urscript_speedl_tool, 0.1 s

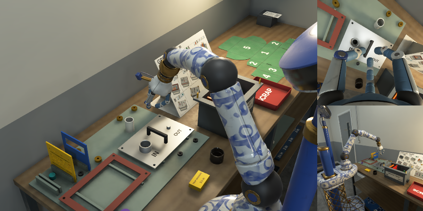R -31 829 1160, -32 92 21, 59 2 80, 24, tips 0 -21 146, 17 10 146, -17 10 146. Base. Camera 1057, 0 59 81, 100 1 0

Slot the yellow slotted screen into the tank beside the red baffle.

speedl(in_tool([0.085, -0.208, 0.043, 0.01, -0.11, -0.07]), a=5)
rq_move(211)
set_thumb([0.000, 0.000, 0.000])
set_index([0.000, 0.000, 0.000])
set_middle([0.000, 0.000, 0.000])
set_base([0.000, 0.000, 0.00])
